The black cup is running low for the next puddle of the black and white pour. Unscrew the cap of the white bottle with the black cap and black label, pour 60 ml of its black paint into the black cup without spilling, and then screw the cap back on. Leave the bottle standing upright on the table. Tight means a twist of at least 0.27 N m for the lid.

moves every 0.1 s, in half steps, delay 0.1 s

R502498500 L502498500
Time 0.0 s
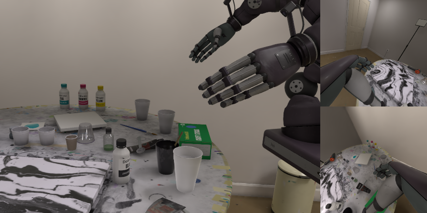C516 R542528541450567445452531582114t515476637i521609641m504609641r487610636l472611618e669476519 L533532406434560546559503581114t515524637i521391641m504391641r487390636l472389618e663468435

R502494500 L502492500
R502480500e500482500 L502478502e500482502
R502462500e500464500 L500460502e500464502
R500446502e500448500 L500446502e500448500
R500444502e500444500 L502444500e500444498
R500452502e498448500 L502452500e500448496
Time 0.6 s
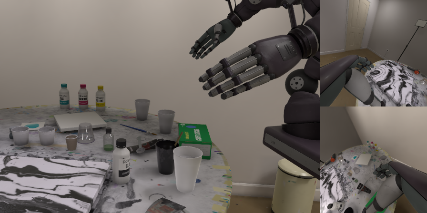C516 R542523541450567445452531582114t515476637i521609641m504609641r487610636l472611618e669472519 L532527406434560546559503581114t515524637i521391641m504391641r487390636l472389618e663464435

R502470500e500464500 Le500464496
R502486500
hold
hold
hold
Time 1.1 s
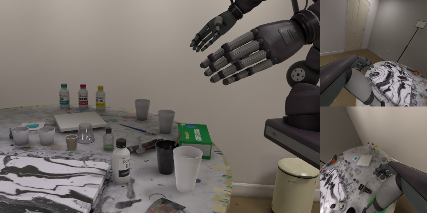C516 R542517541450567445452531582114t515476637i521609641m504609641r487610636l472611618e669465519 L533521406434560546559502581114t515524637i521391641m504391641r487390636l472389618e662457435

hold
Ri501500500r500490501l500498501
Ri502500500m501500500r501455493l499475508
Rm502500500r502431468l501436497
Ri502500500m502500500r503436442l505423462
Rr503467444l506449438
Rr502491471
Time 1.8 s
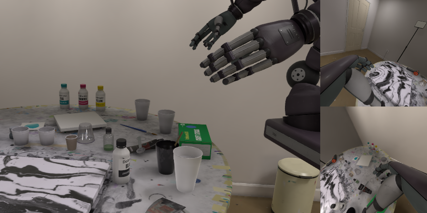C516 R542517541450567445452531582114t515475637i523609641m506609641r489541605l473547615e669465519 L533521406434560546559502581114t515524637i521391641m504391641r487390636l472389618e662457435

Rr501499492l502501480
Rr500500495l501501495
Rl500501498
Li501500500r500510501l500502501
Rl500501499 Li502500500m501500500r501545493l499525508
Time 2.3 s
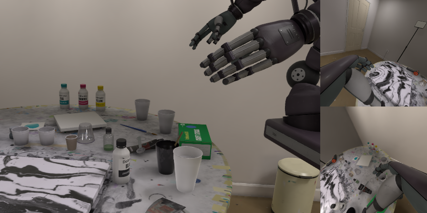C516 R542517541450567445452531582114t515475637i524609641m506609641r491532571l478531564e669465519 L533521406434560546559502581114t515524637i521391641m504391641r487390636l472389618e662457435

Lm502500500r502569468l501564497
Li502500500r503564442l505577462
Lr503533444l506551438
Lr502509471
Lr501501492l502499480
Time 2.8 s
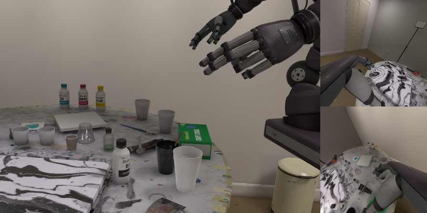C516 R542517541450567445452531582114t515475637i524609641m506609641r491532570l478532563e669465519 L533521406434560546559502581114t515525637i524391641m506391641r490468583l476471586e662457435

Lr500500495l501499495
R498502498500498502500t500510502i500488500m500488500 L502500502498502500500t500490502i500512500m500512500l500499498
R491508491500492504500t500511502 L502500502494506498500t500489502
R474524478499484508500t500514502i500489500m500488500 L504504504488512495500t500486502i500511500m500512500
R451542462501472512500t500511501i500489500m500488500 L503510506481522492500t500489501i500511500m500512500
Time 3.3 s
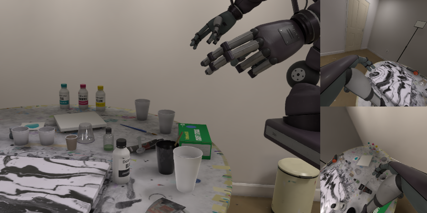C516 R541518541450566444451531581103t515482639i524600641m506600641r491532570l478532563e669465519 L533521406435560546559503580103t515518639i524400641m506400641r491468570l478469563e663458434

R432558448501462516500i500490500m500490500 L503514510475528490500i500512500m500512500
R419568437500456518500i500496500m500495500 L503518510471532488500i500512500m500512500
R414576430498454520500t500503498i500497500m500498500 L505518510469534485500t500496498i500512500m500512500
R410580426498456520500t500506501i500494500m500494499r500500499l500500499 L505518512469534485500t500491499i500512500m500511500
R408582424498458520500t500503500i500498500m500499500r500501500l500499500 L505518512469536485500t500490500i500505500m500505500
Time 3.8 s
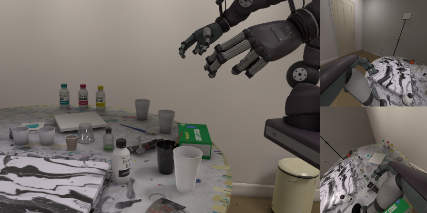C516 R529528530459562433429525566080t515494640i524589641m506589641r491532570l478532563e657459539 L534525407448572546573510567074t515506640i524417641m506417641r491468570l477468563e662458430

R406582422500462518500t500508500i499496499m500495499r500500499l500500499 L505518514469536487500t500489500i500504500m500504500
R406582420501466516500t500499499i500502500m500502501r500500501l500500501 L505518512471536488500t500498500i500503499m500502499l500500499
R406580420501470516500i500502500m500502500 L507518513471534488500t500486500i499510498m500509498r500499497l500500497
R406580420499470514500 L507518513469534487500t500498500i500501500m501501500r500499500l501500500
R406580420499470514500 L507518515469534485500t500498500r500500501
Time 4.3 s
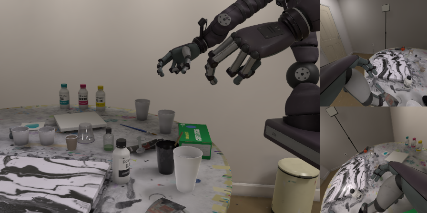C516 R509546512472558423411515543074t515498640i524587641m506587641r491532570l478532563e619463563 L536530410468587538589515542046t515490640i523430639m506429639r491468569l477468561e660459425

R406580420499472514500 L507518517469534485500t500503500m500496501
R406580420499472514500l500500499e345586531 L507520517469534485500
R406580420499472514500 L507520517469536487500
R408582420499472514500 L507520517469536487500
R414588421499474512500 L509520515469536485500
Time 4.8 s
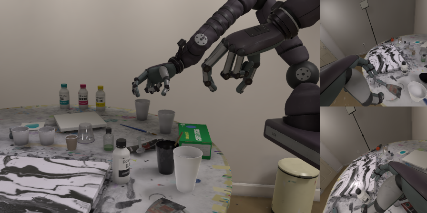C516 R491562496484555418403507523076t515497640i524587641m506588640r491532570l478532562e588480570 L537534412484596524598512517050t515491640i524426641m506425640r491468570l478468563e655459426

R424596421499478512500 L509520517469534485500
R442600427499484510500 L509520517471534486500
R459600434499490508500 L509518515475530488500
R476586448 L507516511479526490500e476500526
R487566463502498502500 L507510509485518493500e480500526
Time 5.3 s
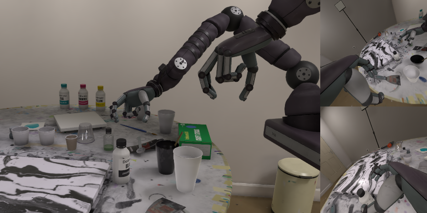C516 R478579482492554416401501510076t515497640i524587641m506588640r491532570l478532562e570498570 L539539414496600508600504494050t515491640i524426641m506425640r491468570l478468563e651459429

R496542478 L505506506490512495500e484498523
L504502504494506498500
hold
R502502498
hold
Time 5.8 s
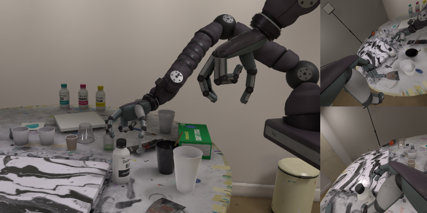C516 R477588477492555417400500509076t515497640i524587641m506588640r491532570l478532562e565504566 L539540415500600500599500485050t515491640i524426641m506425640r491468570l478468563e649459433

hold
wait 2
R502496500 L504498498
R504494500 L506496499
hold
hold
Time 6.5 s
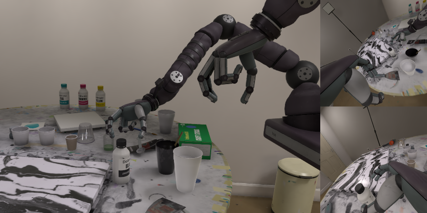C516 R477588477492555417400500510076t515497640i524587641m506588640r491532570l478532562e565504566 L540540415500600500599500485050t515491640i524426641m506425640r491468570l478468563e649459433

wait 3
L504494500500502502500
L504486500500504502500
L506474499498506504500
L508462499498510504500e517500491
L510450497496514506500e521500490
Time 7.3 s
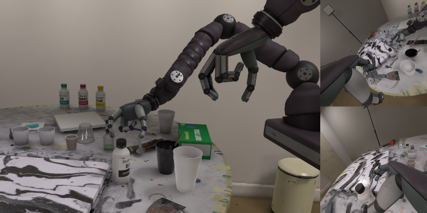C516 R477588477492555417400500510076t515497640i524587641m506588640r491532570l478532562e565504566 L540539415499600500599501484050t515491640i524426641m506425640r491468570l478468563e650459432

L512442495495518508500e525500484
L515432493495520510500e530500478
L521428490495524510500e535500471
L523424488495526510500e535504465
L527424484495530510500e534506457
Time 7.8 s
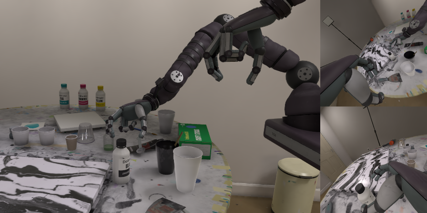C516 R477588477492555417400500509076t515497640i524587641m506588640r491532570l478532562e565504566 L542527414494600497596505472050t515491640i524426641m506425640r491468570l478468563e656459428

L530428482495532510500e532510451
L530432478495536508500e527512444
L530440474495538508500e521516440
L530450472495540508500e516520433
L531460470498542506500e508524430
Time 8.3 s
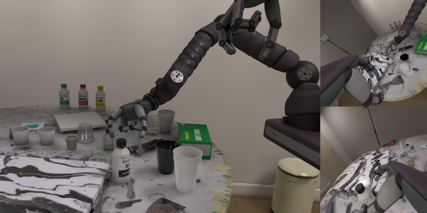C516 R477588477492555417400500510076t515497640i524587641m506588640r491532570l478532562e565504566 L546513410487599496586510451050t515491640i524426641m506425640r491468570l478468563e663461418

L526472472498546506500e498528428
L520488472498548504500e484532426
L512504473496550502500e472538423
L504518476496552500500e458540426
L497530484496552498500e447540433
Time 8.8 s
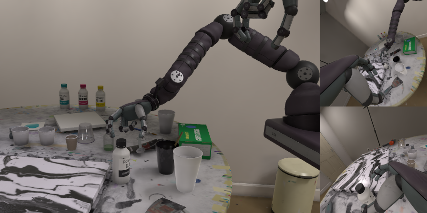C516 R477588477492555417400500510076t515497640i524587641m506588640r491532570l478532562e565504566 L550508404482598499564511424050t515491640i524426641m506425640r491468570l478468563e661467402

L491540491496554496500e437540442
L486550497497554494500e428540452
L482556504497554494500e421540461
L479560510497554494500e416538473
L478562518495554492500e413538483
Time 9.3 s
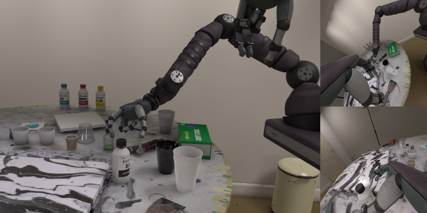C516 R477588477492555417400500510076t515497640i524587641m506588640r491532570l478532562e565504566 L548516402484599502536508407050t515491640i524426641m506425640r491468570l478468563e651474393

L478562524495552492500e412534495
L480560528495550492500e413532503
L479558530495548492500e417528511
L483552531495544492500e422526516
L483548533495542492500e426524520
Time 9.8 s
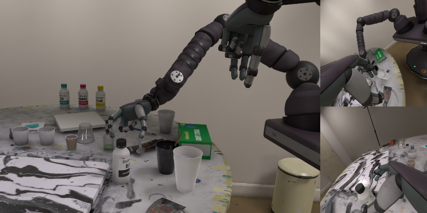C516 R477588477492555417400500510076t515497640i524587641m506588640r491532570l478532562e565504566 L543529407491600504501504400050t515491640i524426641m506425640r491468570l478468563e634480392

L487542531495536492500e434522523
L490538529495532492500e442520523
L492530525495528494500e450516522
L494524522495524494500e458514521
L496518518496518496500e466510517
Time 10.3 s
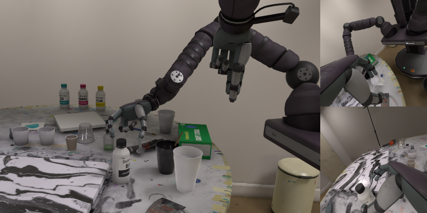C516 R477588477492555417400500510076t515497640i524587641m506588640r491532570l478532562e565504566 L540538413498600501474501403050t515491640i524426641m506425640r491468570l478468563e621484397

L499512512498512498500
L499506508498508498500
hold
L502500502
hold
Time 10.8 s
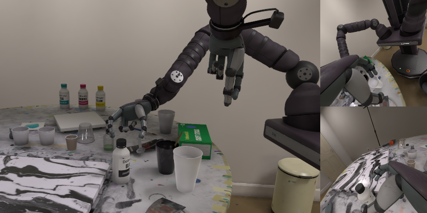C516 R477588477492555417400500510076t515497640i524587641m506588640r491532570l478532562e565504566 L540540415500600500467500406050t515491640i524426641m506425640r491468570l478468563e618485399

hold
R499512492
R496528482
R491554463
R488572451t500501500
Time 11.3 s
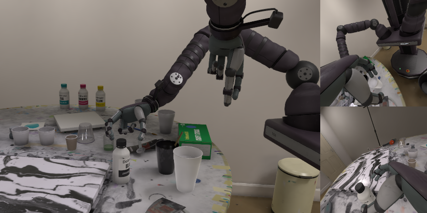C516 R476591476492555417400500509076t515497640i524587641m506588640r491532570l478532562e564505565 L540540415500600500466500406050t515491640i524426641m506425640r491468570l478468563e618485399

R491574445t500506500i500497500m500497500r500500499
R494566449t500504500i500496500m500495500
R497546460t500511500i500494499m500494499r500500498l500500499
R498530472t500501500i500498500m500498500r500500501l500500501
R499516484t500509500i500495500m500495500r500500499l500500499
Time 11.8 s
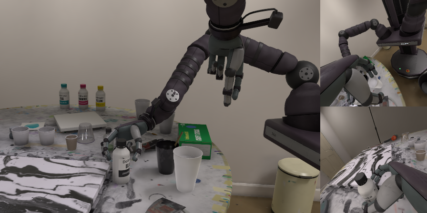C516 R474604466492555417400500509063t515504640i524582640m506582640r491532569l478532562e557515558 L540540415500600500466500406050t515491640i524426641m506425640r491468570l478468563e618485399

Rt500496500i500501501m500501501r500500501l500500501
Rt500496500i500501500
Rt499500500i500495500m500495500
Rt500504500i500495500m500495500
Ri500495500m500495500
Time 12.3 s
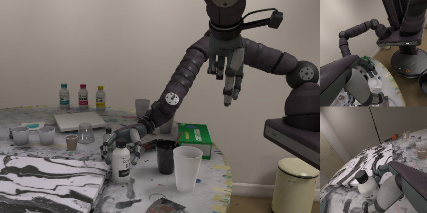C516 R474605465492555417400500510057t515506640i524578641m506578640r491532570l478532563e556517556 L540540415500600500466500406050t515491640i524426641m506425640r491468570l478468563e618485399

Rt500504500i500495500m500495500
Rt500502500i500495500m500495500
Ri500495500m500495500
Rt500502500i500495500m500499500
Rt500503500i500495500
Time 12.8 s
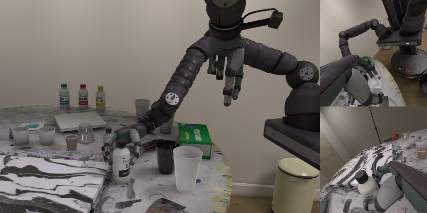C516 R474605465492555417400500510049t515509640i524572641m506573641r491532570l478532563e556517556 L540540415500600500466500406050t515491640i524426641m506425640r491468570l478468563e618485399

Rt500500499i500499500m500499500
Rt501516498i499492498m500491497r500500498l500500498
Rt502532494i498484495m500484494r500500496l500500497
Rt503543489i497479493m500479492
Rr500500496l500500497
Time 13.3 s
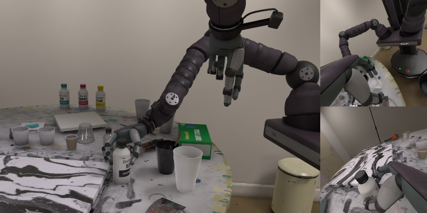C516 R474605465492555417400500510044t515511640i524570641m506571640r491532567l478532561e556517556 L540540415500600500466500406050t515491640i524426641m506425640r491468570l478468563e618485399

Rt503543487i497477492m499478492r500501496l500501497
Rl500501497
Rr500501497l500501497
Rt503542488r500501497l500501497
R502498500
Rr500501497l500501497
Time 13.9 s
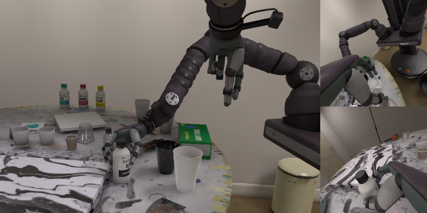C516 R474605465492555417400500510043t515512640i523570640m506571640r491533561l478533556e556517556 L540540415500600500466500406050t515491640i524426641m506425640r491468570l478468563e618485399

R502490500
R502476500
R502448500t503543487r499502499l499501499
R504412498
R508382495
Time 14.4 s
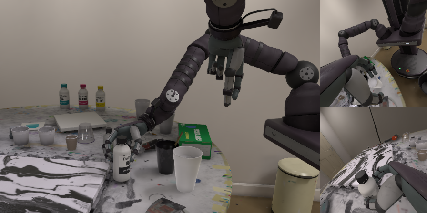C516 R474599464492555417400500510043t515512640i523570640m506571640r491536558l477535552e557512556 L540540415501600500466500406050t515491640i524426641m506425640r491468570l478468563e618485399

R521370488
R538374475500496500500
R557390463500492500500
R575416448500482500500
R590448437500472500500
